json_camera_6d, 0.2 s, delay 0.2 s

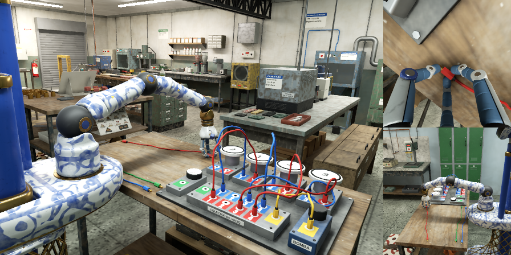R 90 134 1365, 8 97 22, -93 -1 37, 21, tips 0 -24 146, 15 8 146, -14 8 146. Base. Camera 1363, 3 -96 -26
{"arm": {"position": [0.090, 0.134, 1.365], "rotation": [-0.361, 0.239, -0.901, -0.929, -0.008, 0.370], "gripper": 0.021, "thumb": [0.000, -0.024, 0.146], "index": [0.015, 0.008, 0.146], "middle": [-0.014, 0.008, 0.146]}, "base": [0.000, 0.000, 0.000]}

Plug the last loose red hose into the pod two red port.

{"arm": {"position": [0.088, 0.134, 1.365], "rotation": [-0.360, 0.234, -0.903, -0.845, 0.329, 0.422], "gripper": 0.005, "thumb": [0.000, -0.022, 0.146], "index": [0.011, 0.006, 0.145], "middle": [-0.011, 0.007, 0.145]}, "base": [0.000, 0.000, 0.000]}
